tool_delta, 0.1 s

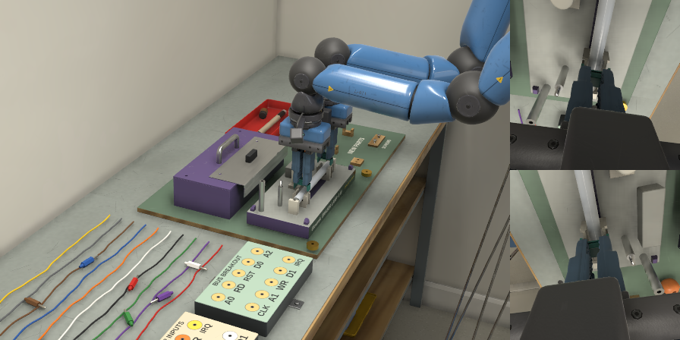R 176 762 1617, 0 100 0, -91 0 42, 11. L 117 762 1489, 0 100 0, 90 0 -43, 11. Base. Camera 873, 1 45 89, 100 -2 0

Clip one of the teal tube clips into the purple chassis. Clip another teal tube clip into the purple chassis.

R500499507500500501489 L500500507500500499489 B500500500
